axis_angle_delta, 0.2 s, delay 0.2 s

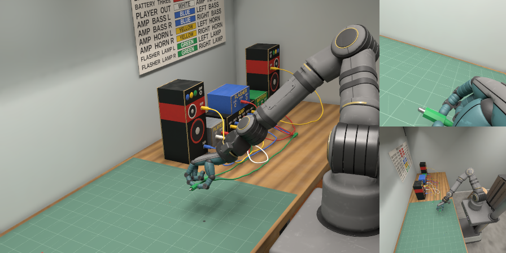R 463 -1 82, 8 52 -85, 99 -11 3, 3, tips 15 27 90, 16 48 92, 6 37 54. Base. Camera -139 882 664, 53 -77 -35, -84 -54 -7

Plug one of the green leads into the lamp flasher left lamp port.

position: 2.9 6.7 6.8; rotation: 0.13 -0.62 -0.77 0.8; gripper: 0.0; thumb: 0.1 0.5 -0.1; index: 0.0 -0.5 -0.2; middle: 0.0 0.0 0.0
base: 0.0 0.0 0.0
